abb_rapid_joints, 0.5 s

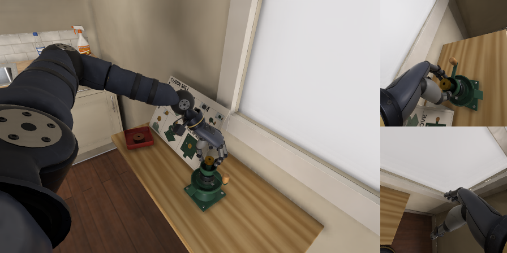R joints 112 12 -73 83 -106 102 -112, 546 17 549, 0 0 -100, 100 0 0, 96, tips 15 -12 123, 21 106 124, 4 106 125, -13 107 122, -28 104 102. L joints 55 92 -77 106 104 -35 -30, 441 433 179, -1 0 -100, -84 54 1, 36, tips 15 -21 124, 23 -72 126, 7 -72 125, -10 -40 66, -22 -39 59. Torso joints 868. Camera 195 12 661, 30 75 -59, 94 -34 5
T_ROB_R: MoveAbsJ [112.1,11.5,-72.7,83.2,-106.5,102.0,-112.3], vmax, fine, tool0;
T_ROB_R: g_MoveTo 96.0;
T_ROB_R: Set_thumb [14.9,-12.0,123.1];
T_ROB_R: Set_index [21.1,105.6,124.2];
T_ROB_R: Set_middle [3.9,106.3,125.3];
T_ROB_R: Set_ring [-12.6,106.7,121.6];
T_ROB_R: Set_little [-28.2,104.3,102.2];
T_ROB_L: MoveAbsJ [55.4,92.1,-77.1,105.9,103.9,-35.2,-30.4], vmax, fine, tool0;
T_ROB_L: g_MoveTo 35.9;
T_ROB_L: Set_thumb [15.1,-21.1,124.4];
T_ROB_L: Set_index [23.4,-72.2,125.7];
T_ROB_L: Set_middle [6.8,-71.9,125.2];
T_ROB_L: Set_ring [-9.7,-40.4,65.7];
T_ROB_L: Set_little [-21.7,-39.4,59.2];
Set_torso [868.1];

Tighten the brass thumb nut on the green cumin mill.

T_ROB_L: MoveAbsJ [53.3,93.6,-76.8,118.0,54.3,-37.7,43.5], vmax, fine, tool0;
T_ROB_L: g_MoveTo 35.7;
T_ROB_L: Set_thumb [14.9,-21.3,124.4];
T_ROB_L: Set_index [23.1,-71.4,125.8];
T_ROB_L: Set_middle [6.8,-72.0,125.1];
T_ROB_L: Set_ring [-9.7,-40.6,65.6];
